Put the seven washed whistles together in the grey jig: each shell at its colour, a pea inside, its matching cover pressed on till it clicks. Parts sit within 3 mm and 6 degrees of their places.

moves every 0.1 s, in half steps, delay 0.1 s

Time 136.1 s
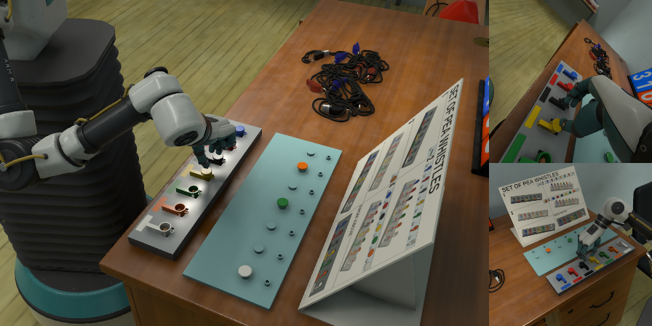C541 R480660436506599512541487590028t515525625i524568625m507568625r491540565l478540559e395641409

hold
hold
R498504501502500499500
R498510501
R498514501
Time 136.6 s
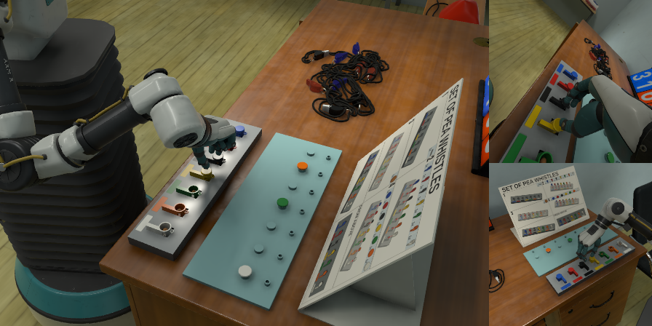C541 R480661435506599513541486590028t515525625i524568625m507568625r491540566l479539559e395641409

R499514503
R499514503
R499518503t499500500
hold
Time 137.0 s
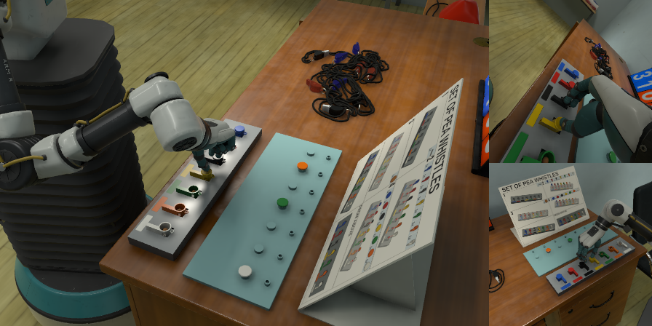C541 R480663435506599512541486590027t515526624i524568625m507568625r491540566l479539559e395641410

hold
hold
R500516504
hold
R500508504t500498500
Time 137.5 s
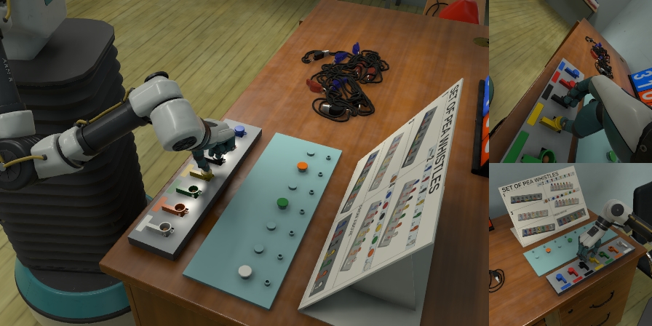C541 R480663435506599511541487590026t515526624i524568625m507568625r491540566l479539559e395642410

R500494504t500498501
R507488500503502501500
R519488493501506502500t500498501
R536492482498512501500t500501500
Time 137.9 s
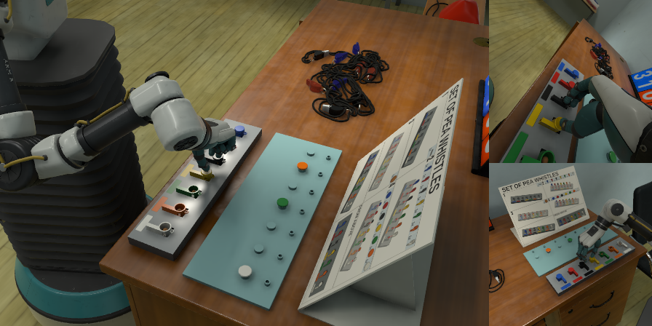C541 R481662435505599512541487590028t515525625i524568625m507568625r491540566l479539559e395641409

R550494471498516501500
R563496461497516502500
R573496455497516502500
R578496455496518500500
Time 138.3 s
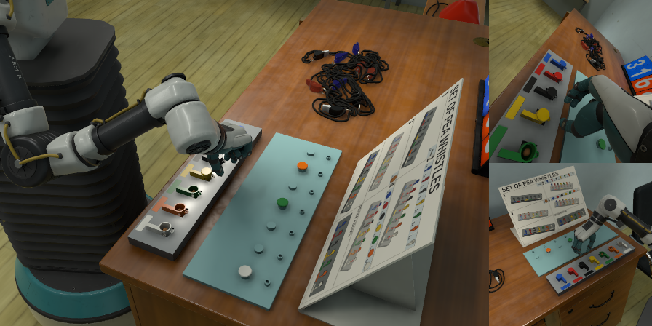C541 R490661429505599511550488586028t515525625i524568625m507568625r491540566l479539559e404640412

R580496454494518501500
R576496456494518501500
R572496456494516501500
R563502461494516501500
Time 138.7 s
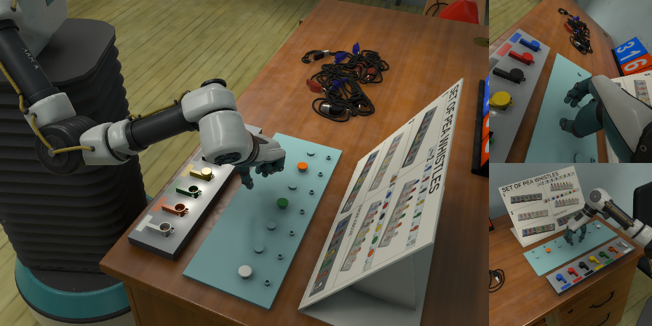C541 R506662419504600508560492579028t515525625i524568625m507568625r491540566l479539559e419635416

R550508471496516500500
R533514481496514500500
R517514490496510500500
R505510497
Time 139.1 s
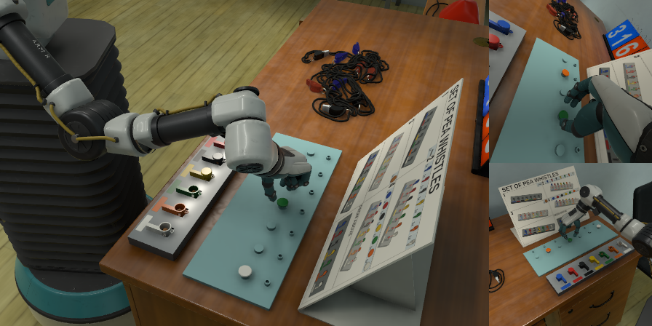C541 R517664412503600505568494573028t515525625i524568625m507568625r491540566l479539559e428629419

hold
R498498501
hold
hold
